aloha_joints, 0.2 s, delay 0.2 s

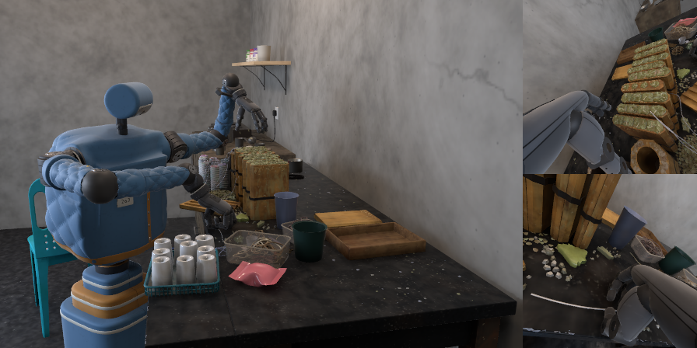R joints 104 20 -94 110 -123 69 -106, 519 38 848, -6 6 -100, 91 42 -2, 2, tips 18 33 107, 25 59 108, 6 44 75, -13 40 67. L joints -27 83 104 116 101 -115 21, 319 490 1118, 0 0 -100, -100 0 0, 96, tips 17 13 122, 29 -106 123, 6 -107 125, -18 -107 121. Torso joints 217. Camera 1404 -1068 1360, -53 81 -22, 84 55 0
[-0.469, 1.440, 1.808, 2.028, 1.766, -2.013, 0.367, 1.00, 0.017, 0.013, 0.122, 0.029, -0.106, 0.123, 0.006, -0.107, 0.125, -0.018, -0.107, 0.121, 1.810, 0.345, -1.647, 1.925, -2.141, 1.202, -1.843, 0.02, 0.018, 0.033, 0.107, 0.025, 0.059, 0.108, 0.006, 0.044, 0.075, -0.013, 0.040, 0.067, 0.217]

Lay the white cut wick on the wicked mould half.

[-0.467, 1.441, 1.810, 2.028, 1.767, -2.015, 0.369, 1.00, 0.017, 0.013, 0.122, 0.029, -0.106, 0.123, 0.006, -0.107, 0.125, -0.018, -0.107, 0.121, 1.809, 0.345, -1.651, 1.928, -2.139, 1.208, -1.842, 0.00, 0.018, 0.036, 0.107, 0.025, 0.053, 0.108, 0.006, 0.044, 0.075, -0.013, 0.040, 0.067, 0.217]
